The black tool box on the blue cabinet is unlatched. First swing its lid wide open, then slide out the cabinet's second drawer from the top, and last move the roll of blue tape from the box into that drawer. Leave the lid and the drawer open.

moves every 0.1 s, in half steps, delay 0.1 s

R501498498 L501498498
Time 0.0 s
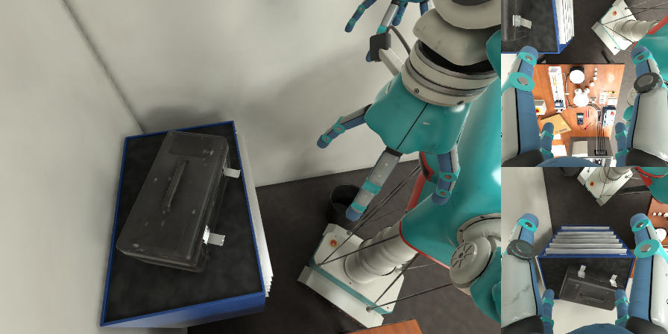C557 R567566370500600500441500419126t500427623i572500623m500572623r428500623e630535400 L539564293499600500558500582126t500573623i573500623m500427623r427500623e566541233

L500498500
L499500502503498499500
L495502504507496499500
L493506505512494500500
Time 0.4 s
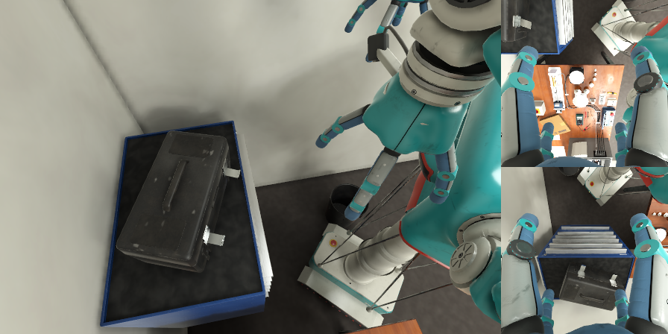C557 R567566370500600500441500419126t500427623i572500623m500572623r428500623e630535400 L539564294500600502557499582126t500573623i573500623m500427623r427500623e566541233

L487508507514490499500
L483510511520486497500
L480512516525484496500
L476514519529482493500
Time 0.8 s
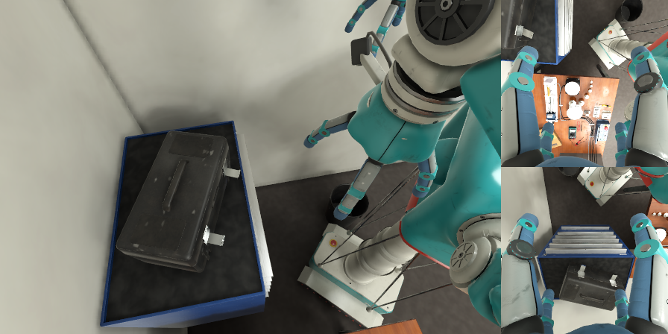C557 R567566370500600500441500419126t500427623i572500623m500572623r428500623e630535400 L536566297500599515549487586126t500573623i573500623m500427623r427500623e564544230

L474514522532480492500e487526474
L470514525535476490500e488528473
L468514528539474487500e481536469
L467512532543472485500e476544469
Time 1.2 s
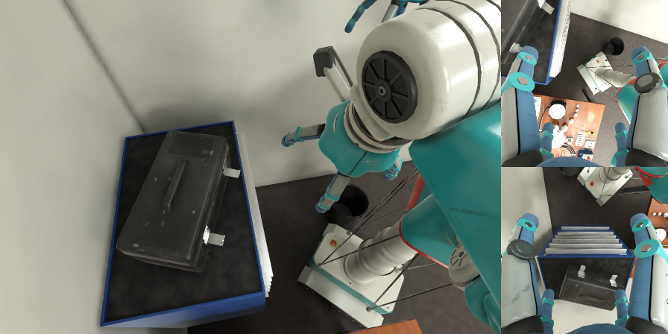C557 R567566370500600500441500419126t500427623i572500623m500572623r428500623e630535400 L529570302502592540533462586126t500573623i573500623m500427623r427500623e561550224

R500498500 L463510534546470479500e476548469
L462508536547468476500e473552469
L461504538549468472500e471558470
L458502539552468467500e469564474
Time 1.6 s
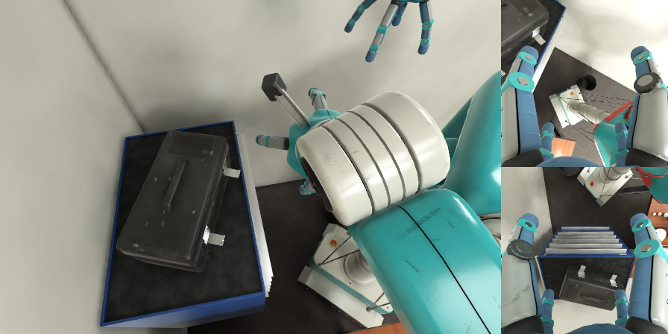C557 R567566370500600500441500419126t500427623i572500623m500572623r428500623e630535400 L520572311502572570505430571126t500573623i573500623m500427623r427500623e556560218

L457498536553468461500e469568478
L457496536554468456500e469572481
L456496535557468451500e467576486
L458494534558472448500e465580492
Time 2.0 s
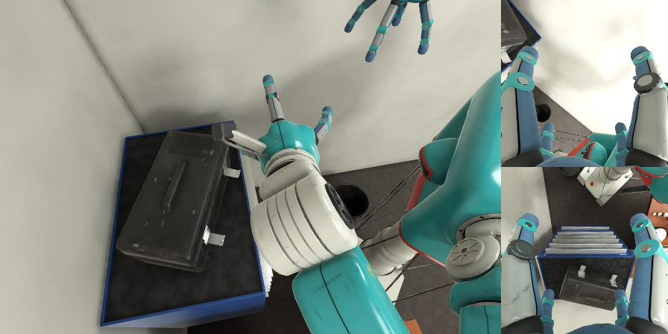C557 R567566370500600500441500419126t500427623i572500623m500572623r428500623e630535400 L511571319499537593466412534126t500573623i573500623m500427623r427500623e549574213

L455498528556472444500e467582498
L458496527558476441500e468582505
L459500525558478436500e468584512
L461506522556480435500
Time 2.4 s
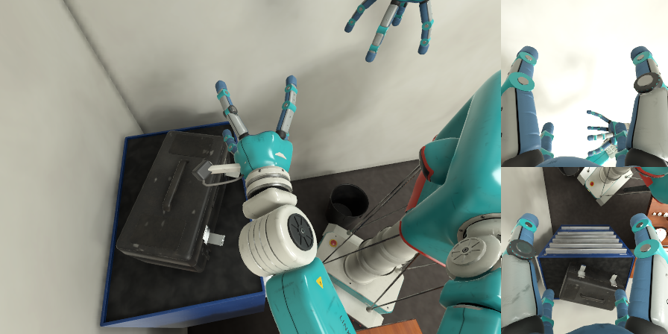C557 R567566370500600500441500419126t500427623i572500623m500572623r428500623e630534400 L500570326487496599428432487126t500573623i573500623m500427623r427500623e542592212

L464512519556484435500
L470520518555488432500
L474524518554490431500e477576533
L479530518552492430500e480572541
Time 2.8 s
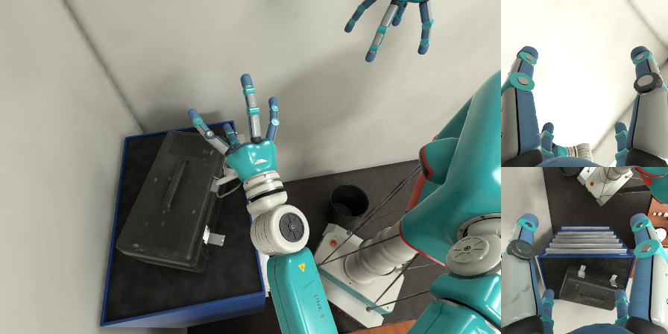C557 R567566371500600500441500419126t500427623i572500623m500572623r428500623e630534400 L492574330466467588409487460126t500573623i573500623m500427623r427500623e535611217

L488536518551494432500e482572545
L492544518548494433500e485568549
L495556518542492436500e489560549
L494570515530488441500e494552545
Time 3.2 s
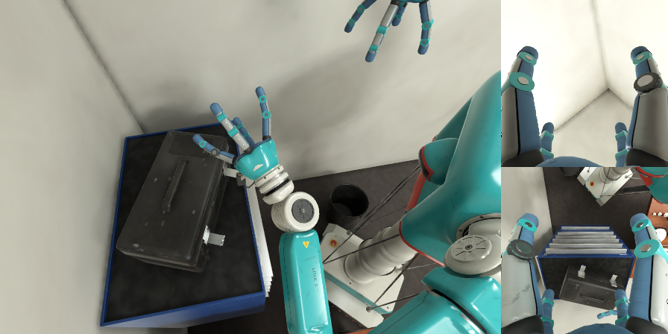C557 R567566371500600500441500419126t500427623i572500623m500572623r428500623e630535400 L489583334442459570421548462126t500573623i573500623m500427623r427500623e531626227

L491590509516482450500e499544536
L490606501504476456500e502536526
L494612494493472459500e503528524
L500610491485472465500e503524520
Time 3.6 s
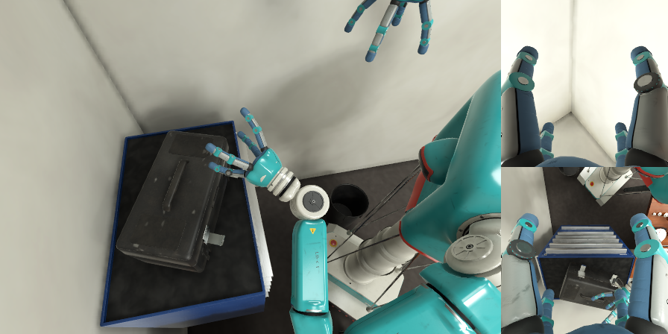C557 R567566371500600500441500419126t500427623i572500623m500572623r428500623e630535400 L486605335420478556451577459126t500573623i573500623m500427623r427500623e530636235

L509606487483474468500e504524518
L516600484484476471500e504522518
L520590481482478474500e504520514
L522580480483480477500e504518514
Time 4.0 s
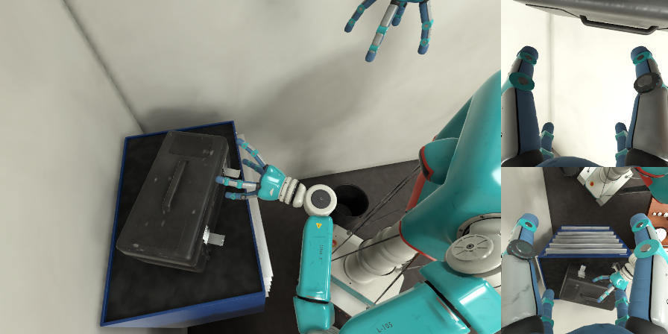C557 R567566371500600500441500419126t500427623i572500623m500572623r428500623e630535400 L488630332408504540479579443126t500573623i573500623m500427623r427500623e531641239

L525570480484484480500e505516512
L527560480485486482500e503514511
L525550480485486485500e503512511
L523540483488488489500e504512509
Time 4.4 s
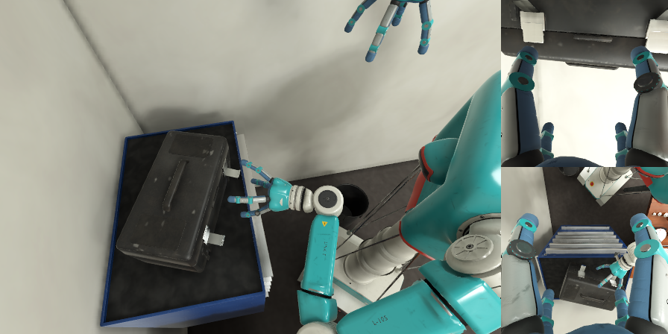C557 R567566371500600500441500419126t500427623i572500623m500572623r428500623e629535400 L494645327406522527498573432126t500573623i573500623m500427623r427500623e532645242

L519532486489492491500e503510506
L516524488492494493500e503506504
L512516491494496494500
L507506495
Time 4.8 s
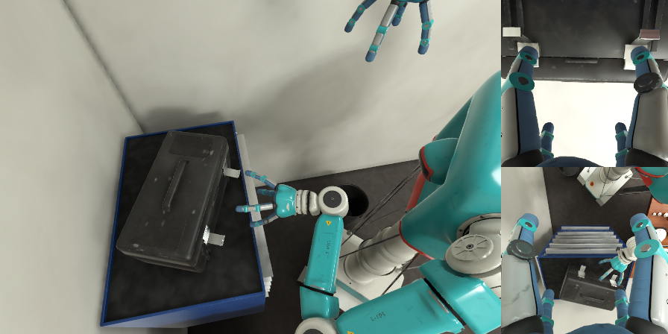C557 R567566371500600500441500419126t500427623i572500623m500572623r428500623e630535400 L498653324406530519507568427126t500573623i573500623m500427623r427500623e533647244

L504500497498498499500
hold
L500498500
hold
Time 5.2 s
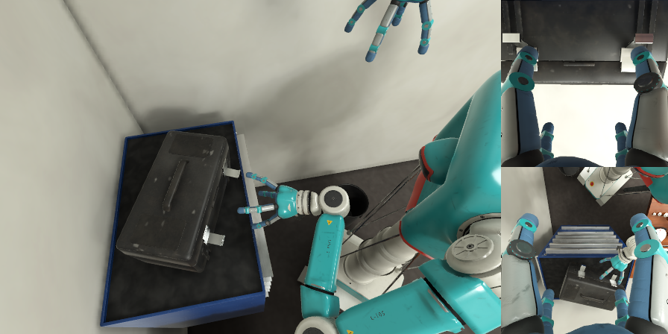C557 R567566371500600500441500419126t500427623i572500623m500572623r428500623e630535400 L498653323407531518508567426126t500573623i573500623m500427623r427500623e533647244

hold
hold
L503496499
L503494499
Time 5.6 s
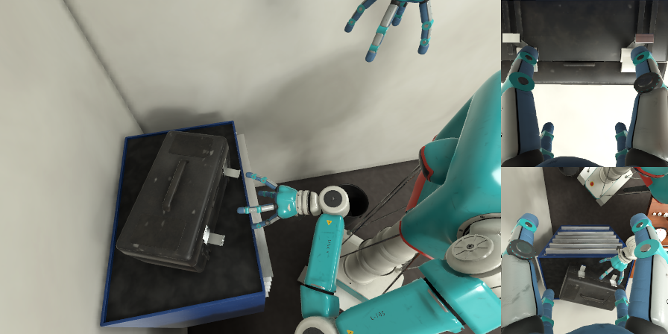C557 R567566371500600500441500419126t500427623i572500623m500572623r428500623e630535400 L498654323407531518508567426126t500573623i573500623m500427623r427500623e533647244

hold
hold
hold
L484500500t500492500i492500500m500508500r508500500
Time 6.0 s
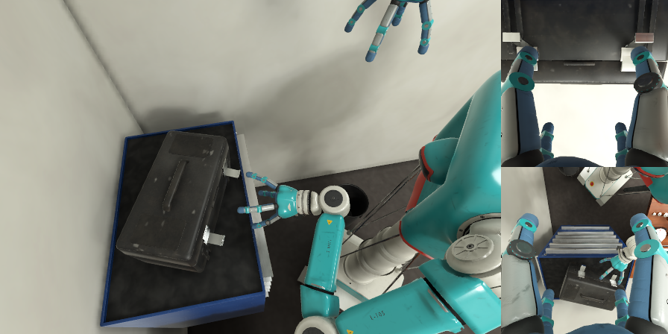C557 R567566371500600500441500419126t500427623i572500623m500572623r428500623e630535400 L498653323407531518508567426126t500573623i573500623m500427623r427500623e533647244

L464504503502500501500t500489501i491500502m500509502r509500502
L450504504502498501500t500484504i475500505m500525505r525500505
L445506504501498503500t500498499i497500499m500503499r503500499
L443506505501498503500
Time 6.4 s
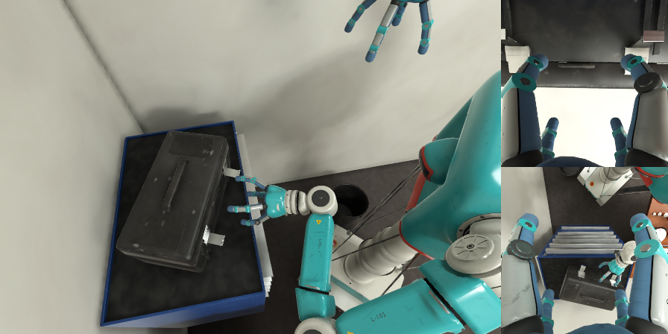C557 R567566370500600500441500419126t500427623i572500623m500572623r428500623e630535400 L491654324406530517508568427110t500562625i562500625m500438625r438500625e532646244

L441506504i506500497m500494497r494500497e489486503
L441506504501498503500t500499500e488486505
L443506505t500483501i475500500m500525500r525500500
L451502505t500498500i499500500m500501500r501500500
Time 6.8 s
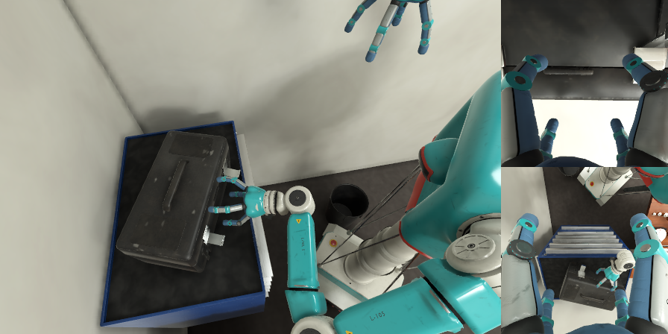C557 R567566371500600500441500419126t500427623i572500623m500572623r428500623e630535400 L476657325405528516508568427109t500562623i561500624m500439624r439500624e530644244

L463500505i504500499m500496499r496500499
L477500504
L487496502
L496486500
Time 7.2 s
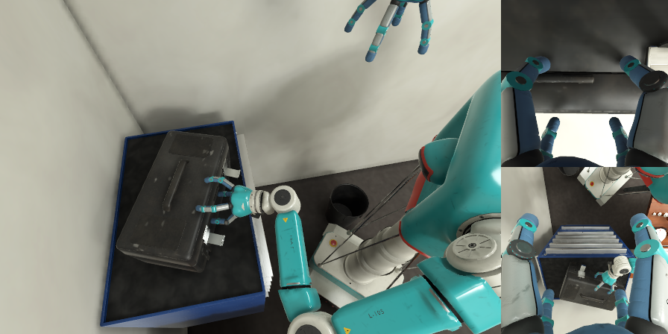C557 R567566371500600500441500419126t500427623i572500623m500572623r428500623e630535400 L469657326405528516508568427107t500560623i559500624m500441624r441500624e529643246

L498474499
L501464498
L500454500
L497444501
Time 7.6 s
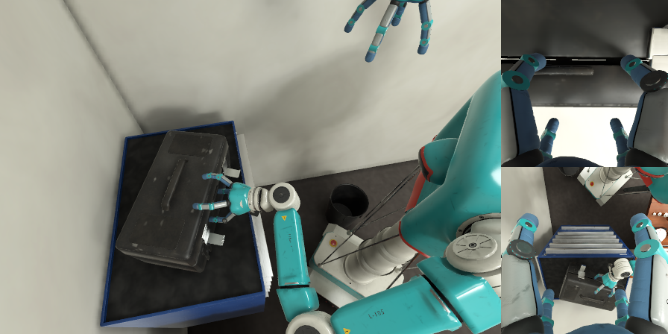C557 R567566371500600500441500419126t500427623i572500623m500572623r428500623e630535400 L468652326405528516508568427108t500561623i564500623m500439623r439500623e528641246

L496436500i497500501
L488430500501500498500i496500501e481462506
L480426503500500496500
L470420504499500493500i495500501
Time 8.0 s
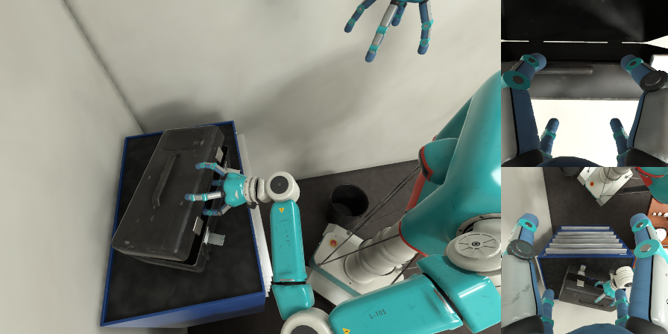C557 R567566371500600500441500419126t500427623i572500623m500572623r428500623e629535400 L465638326406529516509568427109t500561623i564500623m500439623r439500623e525635247

L462422507499500493500
L452424508499500493500i495500500
L445432509499500490500i495500500
L438440509499500490500i495500500
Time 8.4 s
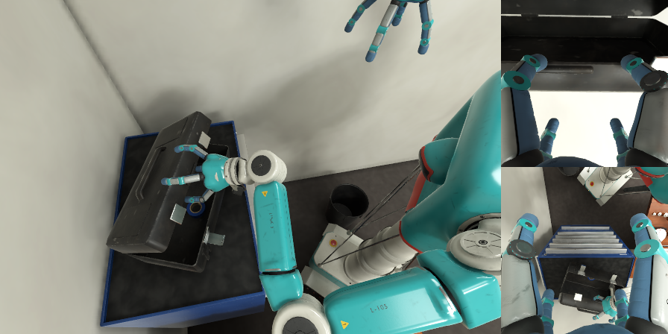C557 R567566371500600500441500419126t500427623i572500623m500572623r428500623e630535400 L456623328408535515513566426109t500561623i562500623m500439623r439500623e520625251

L431448510499500493500
L430458512499500493500i496500501
L434466512499500493500i497500501
L440472510498500495500i498500501
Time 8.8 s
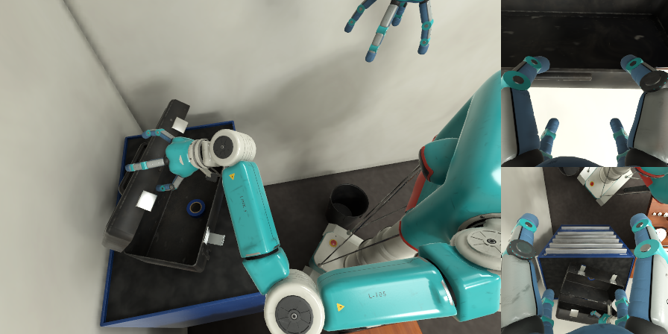C557 R567566371500600500441500419126t500427623i572500623m500572623r428500623e630535400 L441612330410542515518565426108t500561623i559500623m500439623r439500623e516617260

L447478510498500495500i500500501
L452478508498500495500i501500500
L457480508498500495500i502500500
L460484506500500496500i502500499
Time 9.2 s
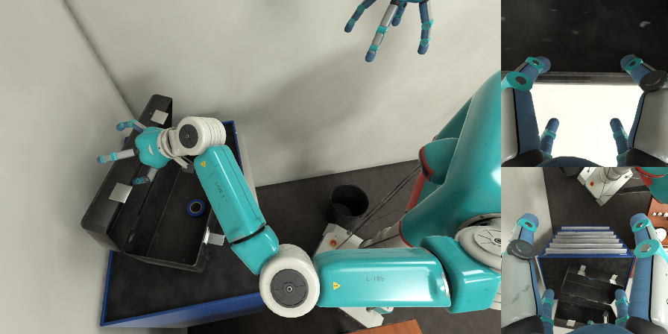C557 R567566371500600500441500419126t500427623i572500623m500572623r428500623e630535400 L429608332412546514521563425108t500561623i559500624m500439623r439500623e515611269

L465486506500500496500
L470488504i502500500
L477490504i501500500
L487494502500500500500
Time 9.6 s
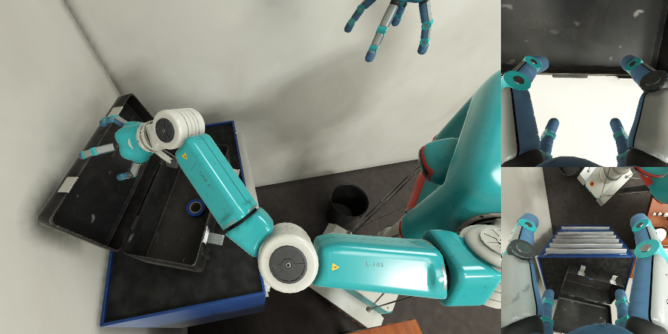C557 R567566371500600500441500419126t500427623i572500623m500572623r428500623e630535400 L421606333414549514523562425108t500561623i561500623m500439623r439500623e514606277

hold
hold
L504496497500500500500
R501500498t500504500i496500500m500496500r504500500 L504496497501500498500t500502500i502500500m500497500r497500500
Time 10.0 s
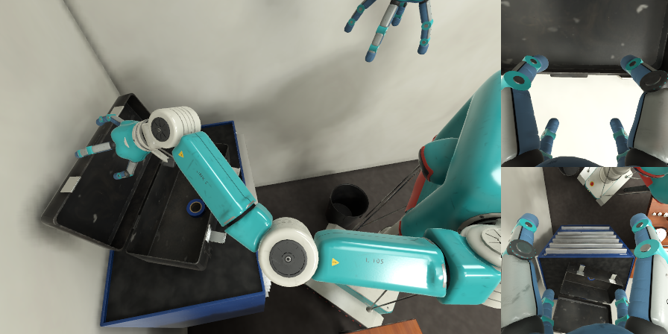C557 R567566371500600500441500419126t500427623i572500623m500572623r428500623e630535400 L420606334414549514523562425108t500561623i561500623m500439623r439500623e515605279

R495514502500500504500t500512500i488500500m500488500r512500500 L505496498512494495500
R485532503499500511500 L509494500524488490500m500498500r498500500
R476548507499500515500t500510499i490500499m500490499r510500499 L512494502534484484500
R470560509497500519500t500506499i490500499m500490499r510500499e504508530 L517492502540480481500
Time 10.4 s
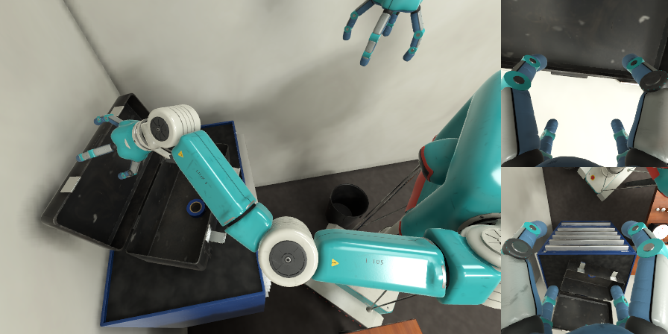C557 R564572371494600500441497419109t500439623i561500624m500561624r439500624e630535402 L421606334416552515531569435113t500563623i563500623m500437623r437500623e515605279

R467564507497500519500t500505500i489500500m500489500r511500500 L518494501541476479500
R467562507497500519500t500505500i495500500m500495500r505500500 L518494501541474479500
R467564507496500520500t500506500i495500500m500495500r505500500 L516492500541474479500e500494504
R466564508497500521500t500505500i499500500m500499500r501500500 L517490502541474479500
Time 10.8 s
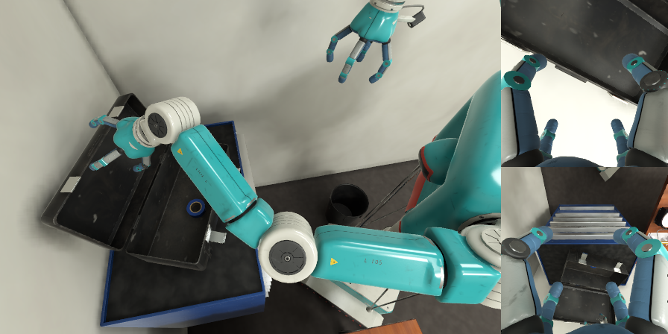C557 R556586373480598497443486419092t500446623i552500623m500552623r448500623e630538409 L425605335421559518551579467113t500563623i563500623m500437623r437500623e515605281

R466562508497500521500t500506501i484500499m500484499r516500499 L518490501541472479500
R467564507497500521500t500500501i498500500m500498500r502500500e493516517 L518492501539472478500
R467564507496500520500t500503500i494500500m500494500r506500500e491516511 L518492501538470477500
R466564508496500520500t500501499i505500500m500505500r495500500e487518511 L518492501538470477500
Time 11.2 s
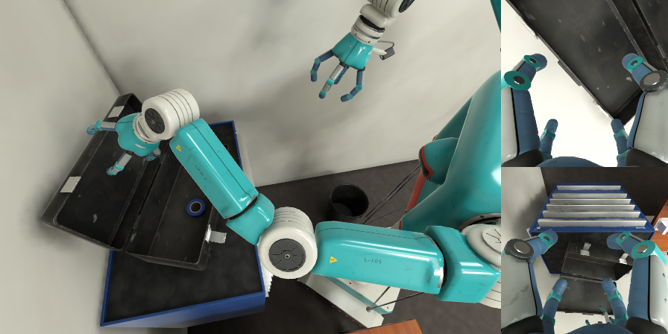C557 R547601375465594495446475420080t500450624i544500623m500544623r456500623e628542414 L428604335427565520567574504113t500563623i563500623m500437623r437500623e515605283

R466562508497500521500 L518492501537470479500
R466562508497500521500 L518492501535468478500
R466564508497500521500 L519492499536468476500
R466564508497500521500e476516489 L519490499536468476500
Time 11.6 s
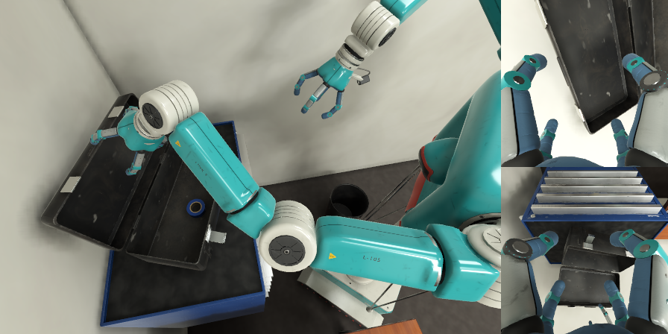C557 R539615377451587492451465421082t500452623i547500623m500547623r453500623e625546416 L432603336432570522572557540113t500563623i563500623m500437623r437500623e515604285

R464564508496500523500e474510477 L520490502534466475500
R466560508496500523500e472510468 L518490501531466476500
R470556509498500520500e472518473 L516492500529468480500
R473554508498500517500e470538500 L516492500527470480500
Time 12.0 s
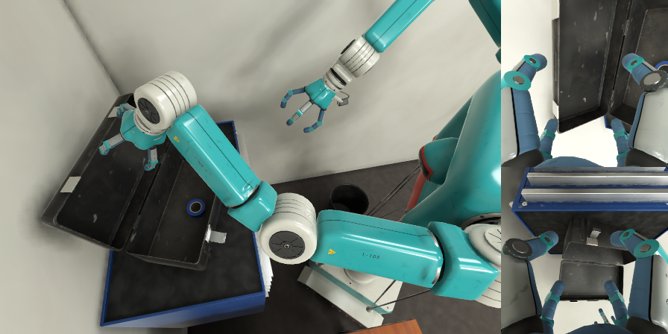C557 R530630380437577490457455421082t500452623i548500623m500548623r452500623e619549412 L436602336439576524566531569113t500563623i563500623m500437623r437500623e516603288

R472556505497500519500e469574547 L518490501526470478500
R467558509496500523500 L520490502527468476500
R463560514495500525500 L520490502527464476500
R464562512495500525500 L518492501527462476500
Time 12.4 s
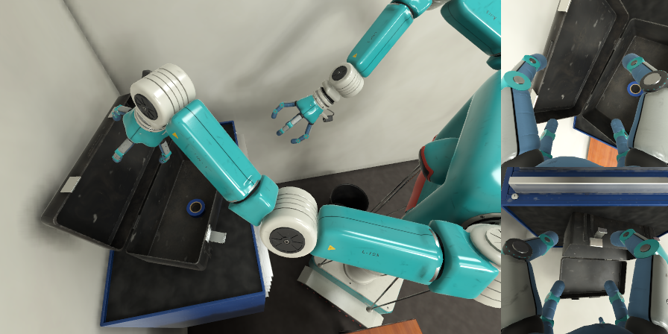C557 R522643381427567488465447423082t500452623i548500623m500548623r452500623e612564419 L440601337446580526549504587113t500563623i563500623m500437623r437500623e516602290

R466562508497500526500 L519490499528462474500
R466560508497500526500 L522488498526462473500
R466562511497500526500 L521488500523462474500
R466564511497500526500e509630509 L521490500523460474500
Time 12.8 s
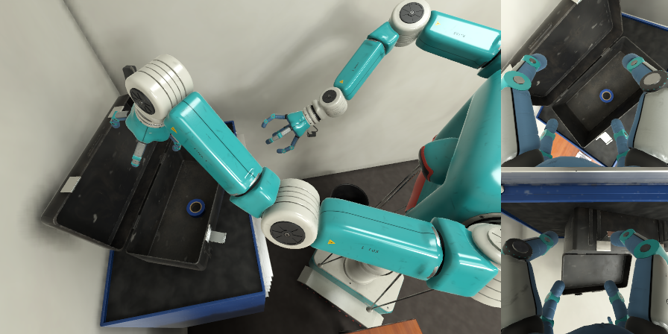C557 R514657384416552486475439425082t500452623i548500623m500548623r452500623e610593430 L444599337453584528519479596113t500563623i563500623m500437623r437500623e517600293

R472558510496500523500e512614500 L518490501521464478500
R481542506498500517500 L513492498514474483500
R490522501500500512500 L510494499508486490500
R497506501 L505494498504494497500
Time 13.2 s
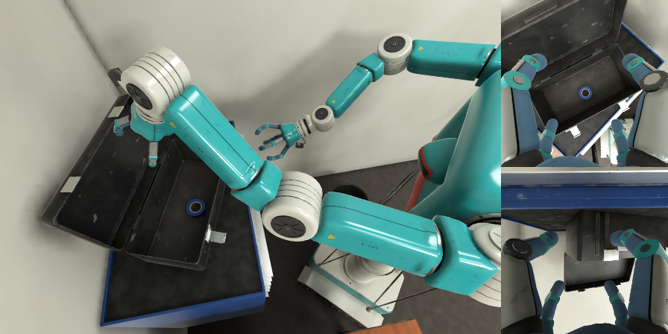C557 R508669386409539486484435426082t500452623i548500623m500548623r452500623e612617430 L447598338459587529492465593113t500563623i563500623m500437623r437500623e518598295

hold
hold
R503498499 L503498499
hold
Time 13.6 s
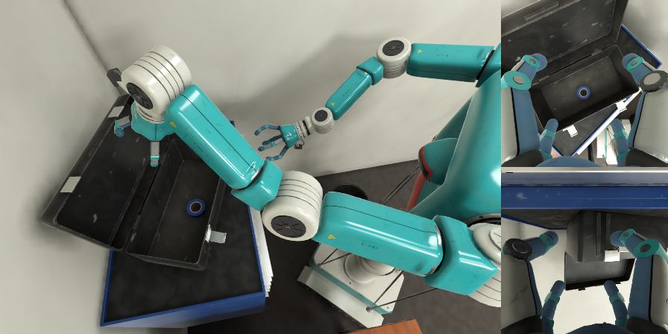C557 R507669386408537486485435426082t500452623i548500623m500548623r452500623e612620430 L447598338459586529491464593113t500563623i563500623m500437623r437500623e518598296

hold
hold
hold
R504494497 L502496496
hold
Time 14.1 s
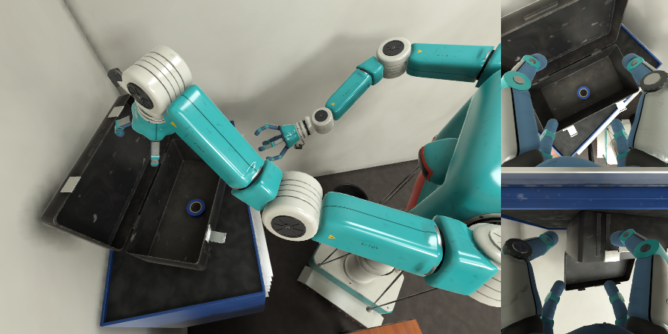C557 R508669386408537486485435426082t500452623i548500623m500548623r452500623e612620430 L447598338459586529491464593113t500563623i563500623m500437623r437500623e518598296

hold
hold
L503500499
R501506498e506524501 L503506499e500510500
R501516498e511546504 L503516499e501520503
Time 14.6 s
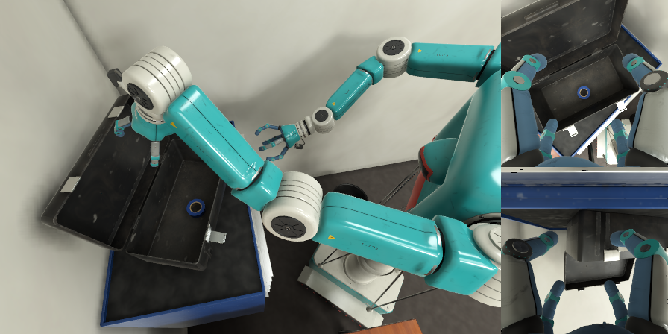C557 R508669386408537486485435426082t500452623i548500623m500548623r452500623e612620430 L447598338459586529491464593113t500563623i563500623m500437623r437500623e518598296

R503526499e511558504 L501528498e502530508
R502534501e511562501 L501536498e502540508
R501544498e511568497 L504542497e502548505
R501544498e509568496 L504544497e502550505
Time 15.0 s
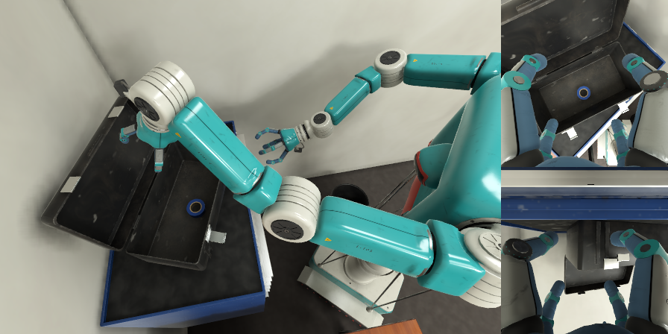C557 R508676386409538486485435426082t500452623i548500623m500548623r452500623e615631431 L447605338459586529491464593113t500563623i563500623m500437623r437500623e518605297

R502540496e507560499 L503540499e502544505
R501538498e504556500 L501538498500500500500e502542505
R501540498e505558498 L501542498e500544504
R503538499e504554500 L501538498e500542504
